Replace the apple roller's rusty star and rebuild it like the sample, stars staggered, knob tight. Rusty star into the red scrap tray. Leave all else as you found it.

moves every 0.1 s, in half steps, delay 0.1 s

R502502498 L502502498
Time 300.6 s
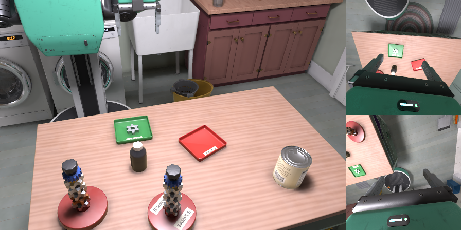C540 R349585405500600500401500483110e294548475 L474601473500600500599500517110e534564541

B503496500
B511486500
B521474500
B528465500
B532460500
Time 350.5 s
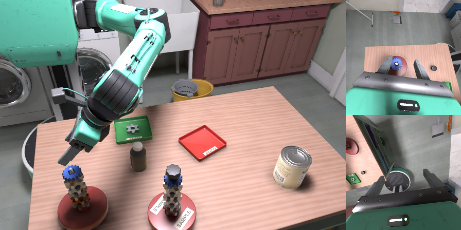C540 R327586381500600500401500483110e272548451 L438629368435576496494500600062e486594461

L505534490
L502522496
hold
hold
hold
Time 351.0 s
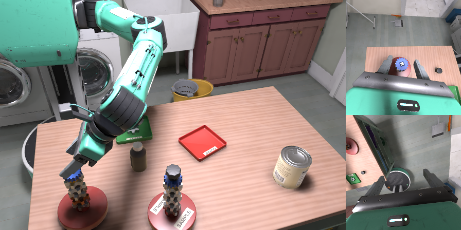C540 R328585381500600500401500483110e272548451 L438634364433574495492500600062e485599459

L504516498
L504532498
L502550498
L502562500
L504570500
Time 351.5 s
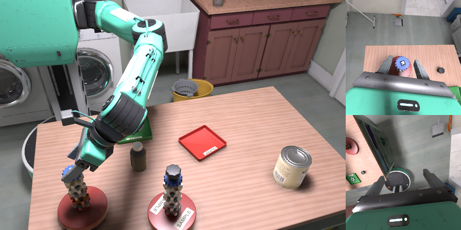C540 R328585381500600500401500483110e272548451 L438640364433574495492500600062e485602459

L504568498e498522496
L502564498
L502556500
L502544500
L502530498
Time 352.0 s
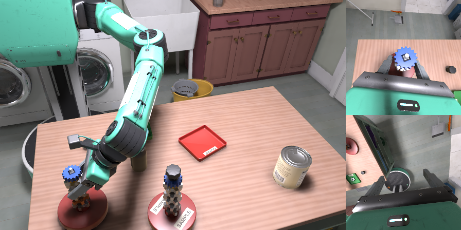C540 R327585381500600500401500483110e272548451 L438657364433574495492500600062e486610459

L502516498
hold
hold
L504502498500500500460
L504504498500500500460
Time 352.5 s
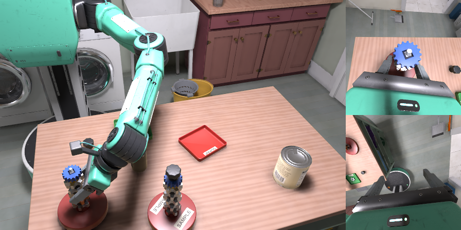C540 R328585381500600500401500483110e272548451 L438660364433574494492500600061e486612459

L502504498500500500460
L502504498500500500490
L502502498500500500490
L502494498500500500490
L502482498
L502460498500500502500
L502440500
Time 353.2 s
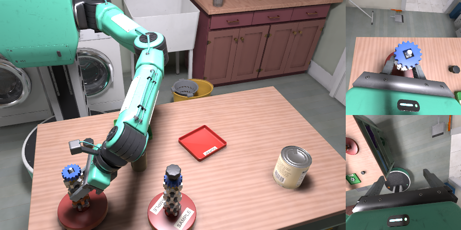C540 R328586380500600500401500483110e272548451 L439659364433574495492500600048e486611459

L502430500e498462502
L504432500e496458502
L504436498e492464499
L502438498e492470501
L502434500e490464497
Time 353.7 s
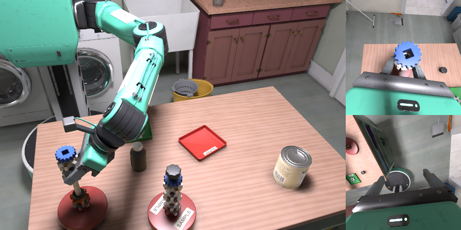C540 R328586381500600500401500483110e272548451 L439641364433574495492500600048e486603459

L502436502e492464503
L499446508500496502500
L497464516500494502500
L496488526500492500500
L492512539500488500500
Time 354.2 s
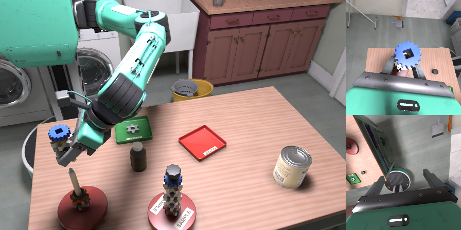C540 R328586381500600500401500483110e272548451 L438628367433574492489500599048e487595462

L489538551500484502500
L488558559500482502500e562506558
L486570565500482502500e556506557
L484574567500480502500e549510553
L486580563500482502500e541514547
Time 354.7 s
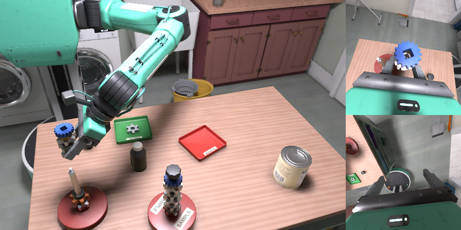C540 R328585381500600500401500483110e272548451 L433641382436574481473501596048e503596476

L488586557500484502500e530516536
L491592547502486502500e519518523
L492596539500488502500e511522511
L496592526500492500500
L499584516500496500500
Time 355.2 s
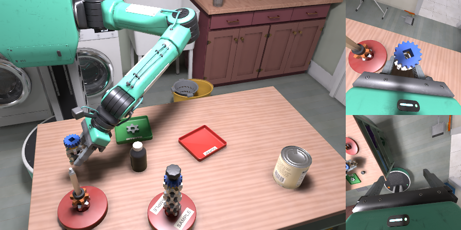C540 R328586381500600500401500483110e272548451 L429666396438574473460500592048e511602486

L501566508
L502550502
L504532500
L502520500
L502508500
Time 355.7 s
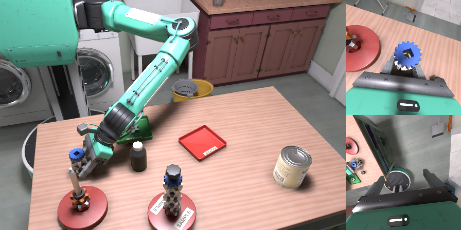C540 R328586381500600500401500483110e272548451 L429681397439574472459500591048e511610485

hold
hold
L502506500500500502511
L502504498
L502502498
L502498498500500500500
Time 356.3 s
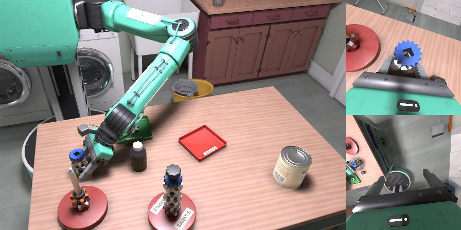C540 R328586381500600500401500483110e272548451 L429681397438574472459500591059e511611485

L502490498
L502476498e498474498
L502452498
L502428500
L502416500
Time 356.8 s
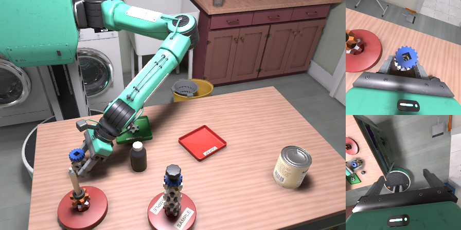C540 R328585381500600500401500483110e272547451 L429675397438574472459500591059e512607486

L504414496
L505410484502498498500e490450497
L508408467502496496500e481444487
L515418447504492494500e470450472
L521432428505490492500e462454462
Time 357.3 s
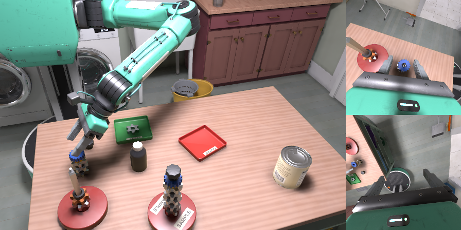C540 R328586381500600500401500483110e272548451 L430650394440575471457500590059e511595487

L525438418505488490500e451456451
L525440416505488490500e447460451
L523446418505488490500e441464448
L523454422505488490500e439470448
L518482439503490492500e449484457
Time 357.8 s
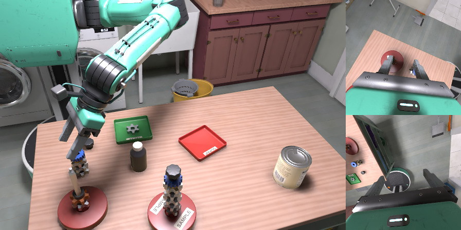C540 R328586381500600500401500483110e272548451 L436632374450581470448500585059e499585475

L513512457502494494500e464498468
L510530475e481506479
L507534490500498500500
L504524496
L502510498
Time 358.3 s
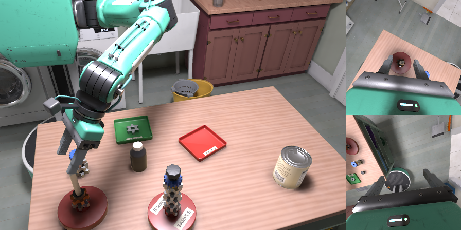C540 R328585381500600500401500483110e272548451 L438633363455584470444500583059e492585468

hold
hold
L504516498
L504532498
L502550500
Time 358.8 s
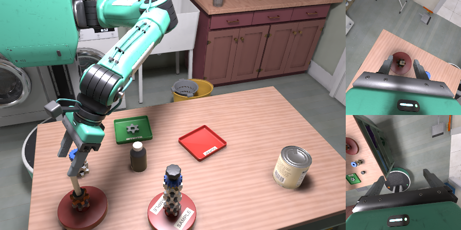C540 R327585381500600500401500483110e272548451 L438635363456584469443500582059e492586468

L502562500
L502568500
L502570498e495520490
L502568498
L502568500
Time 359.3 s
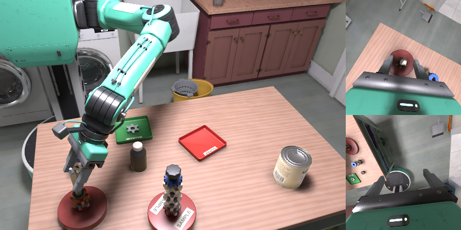C540 R328586381500600500401500483110e272548451 L438651363455584469443500582059e493593467

L502564500
L502556500
L502542498
L502528498
L502514498
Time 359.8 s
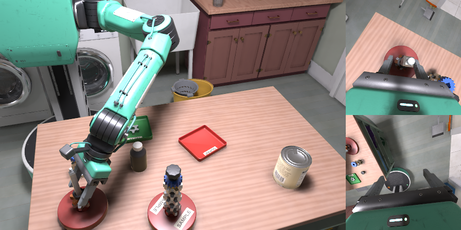C540 R328585381500600500401500483110e272548451 L438666364455584469443500582059e493601465

hold
hold
L502502498500500500460
L502504498500500500460
L502504500500500500460
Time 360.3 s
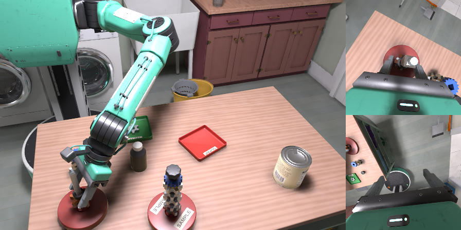C540 R328585381500600500401500483110e272548451 L438667363456584469443500582048e493602465

L502504500502500500490
L502504498502500500490
L502502498500500500490
L502498498
L502494498
L502490498
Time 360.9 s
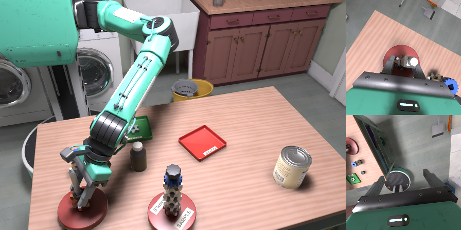C540 R328586381500600500401500483110e272548451 L438667363456584470443500582048e493602465

hold
L502496500
hold
hold
L502490498e494486496
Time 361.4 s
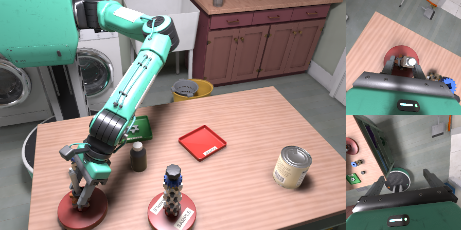C540 R328585381500600500401500483110e272548451 L438666363456584469443500582048e493601465

L502478498e494478498
L502462500e496474500
L502448500e496468502
L502438498
L502432500
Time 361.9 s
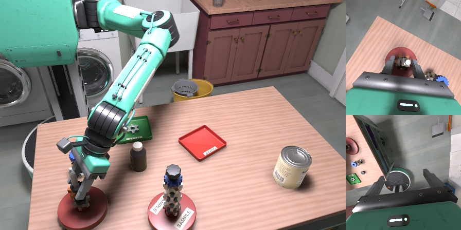C540 R328586381500600500401500483110e272548451 L438658363456584470443500582048e493596466

L504432500
L502434498
L502436498
L504438500e490466503
L508450503e492468503
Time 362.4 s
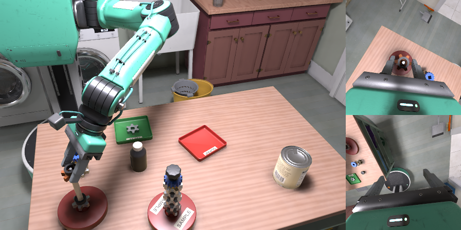C540 R328585381500600500401500483110e272548451 L438640364456584470443500582048e493589468

L514470507500502500500
L529498516
L544514527500504500500
L561522542500508500500
L574526553502510500500e549512549
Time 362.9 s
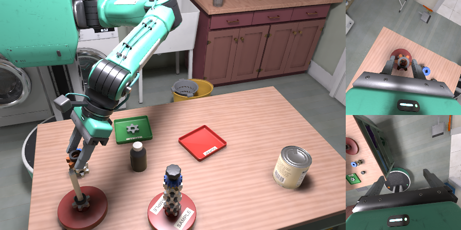C540 R328586381500600500401500483110e272548451 L444634368455584470445500583048e496586472

L582532557502510502500e549512553
L584532557500510502500
L586534561500510500500
L586534563502510500500
L586534561502508500500
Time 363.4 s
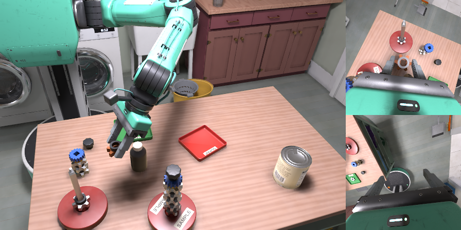C540 R328586381500600500401500483110e272548451 L465641384453584474453500588048e511592488

L586532559500508500500e534514556
L586532561500510500500
L584532561502510500500
L584534559502510500500
L586532559500510500500
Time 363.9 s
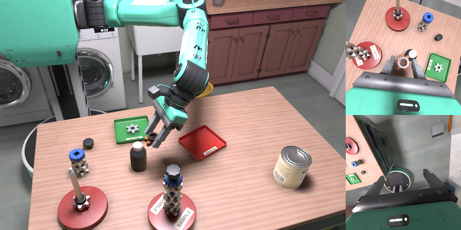C540 R328585381500600500401500483110e272548451 L488650401451584479461500592048e521598504

L586532561500510500500e517510551
L586532559500510500500
L584532559502510500500
L586534559502508500500
L576538553500508500500
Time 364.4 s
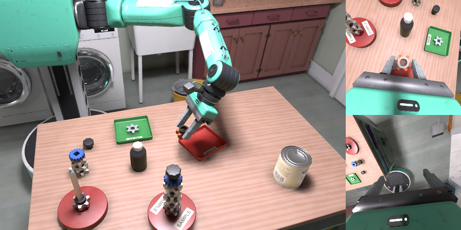C540 R328585381500600500401500483110e272548451 L511658418449584483469500595048e525604517

L563542544500508500500
L544550529
L527554516502502500500e502508502
L514544507e500504502
L508530501e500502502
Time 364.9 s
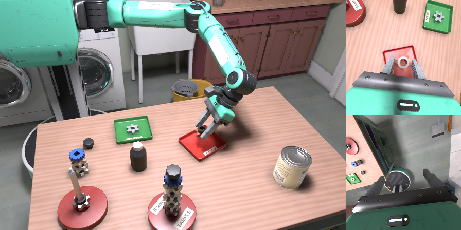C540 R328585381500600500401500483110e272548451 L526669429448584486475500597048e527608522

L504516500e500498504
L502506498
hold
hold
L502510498
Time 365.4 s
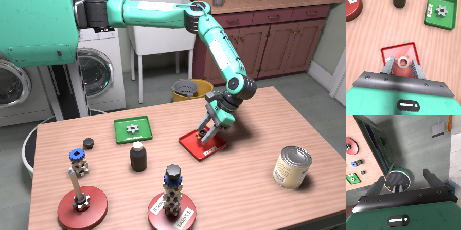C540 R328585381500600500401500483110e272548451 L526673429448584487475500597048e527608521

L504520500
L506530500
L506536500
L504532498
L502522498
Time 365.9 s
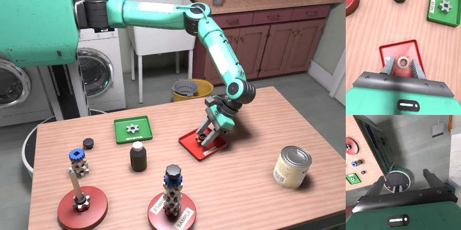C540 R328585381500600500401500483110e272548451 L527679429448584487475500597048e526610520

L502512498
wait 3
L502504498500500500510
L502502498500500500507
hold
hold
L502496498
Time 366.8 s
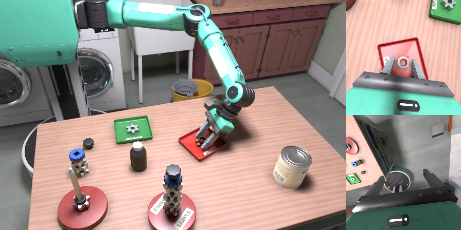C540 R328585381500600500401500483110e272548451 L527681429448584486475500597048e526611520

L502492498
L502490498
L502492498
L502496498
hold
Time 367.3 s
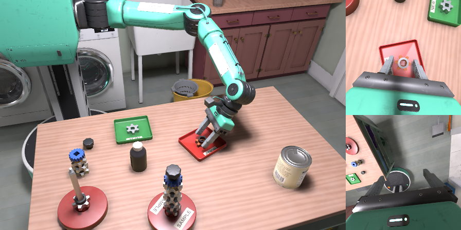C540 R328585381500600500401500483110e272548451 L526678429448584486475500597055e526610520

L504504500
hold
hold
hold
L502504498500500500460
L502504498500500500460
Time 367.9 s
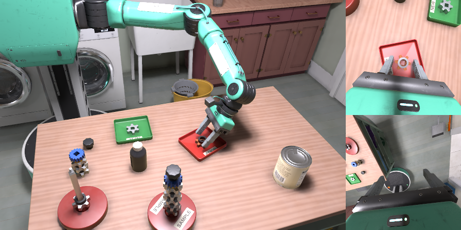C540 R328585381500600500401500483110e272548451 L527678429448584486475500597054e526610520

L502504498500500500460
L502504498500500500490
L502494498500500500490
L502480500500500500490
L490472503
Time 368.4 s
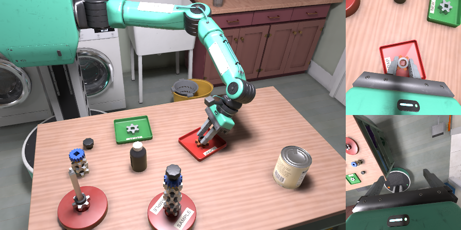C540 R328585381500600500401500483110e272548451 L527677429448584486475500597029e527610521

L470472508
L445478516
L417484523500502502500
L402488530e505496548
L400490530e505498544
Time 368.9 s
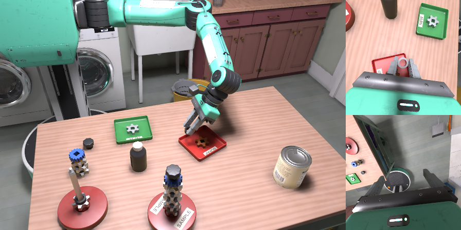C540 R328585381500600500401500483110e272548451 L512670434448585486475501597029e528609529

L398490531500502502500e502502538
L398490533e500498532
L402488530e502500524
L402490528
L417492525500502502500
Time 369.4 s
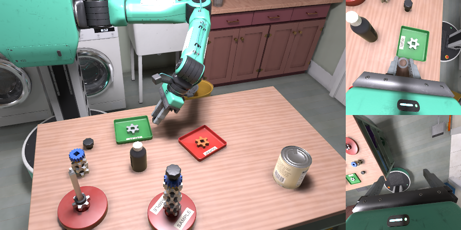C540 R328585381500600500401500483110e272548451 L483666442448585487476501597029e529609539

L447494517
L472500508
hold
L500502498
hold
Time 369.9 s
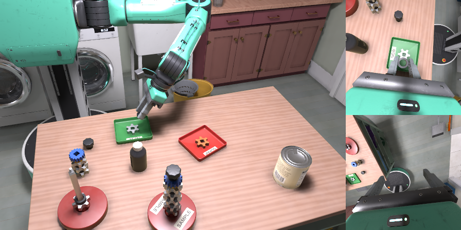C540 R328585381500600500401500483110e272548451 L473665446448584487477501597029e529609540

hold
L496512498
L488522497
L478534495
L472542496
L472546496
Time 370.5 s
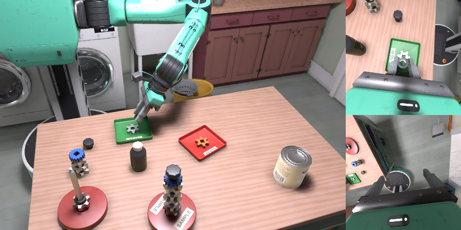C540 R328585381500600500401500483110e272548451 L469668445448584487477500597029e529609538

L478544497
L488538499
L498526498
L502514498
hold
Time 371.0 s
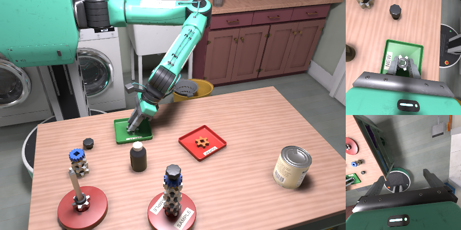C540 R328585381500600500401500483110e272548451 L464678445448584487477501597029e528610534

hold
L502506498500500500529
hold
L502504498
hold
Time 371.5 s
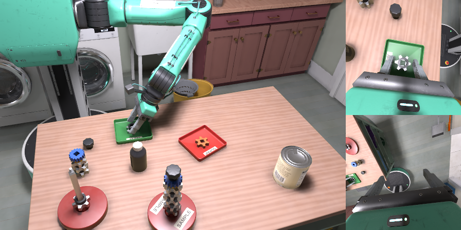C540 R328586381500600500401500483110e272548451 L464679445448584487477500597058e528610534

L502500500
hold
hold
L504508498
L504512498
L502514498
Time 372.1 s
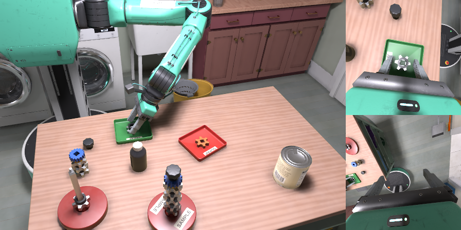C540 R328585381500600500401500483110e272548451 L464679445448584487477501597058e528610534

L502514500
L502516500
L502512498
hold
L502504498
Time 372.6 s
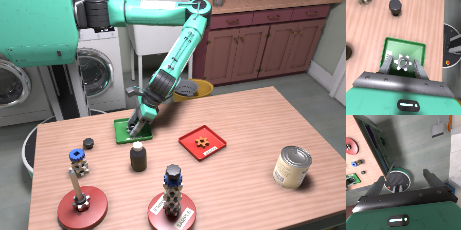C540 R328585381500600500401500483110e272548451 L464682445448584487477500597058e528611533

hold
hold
L502502500502500500460
L502502500502500500460
L502502498500500500460
L502502498500500500490
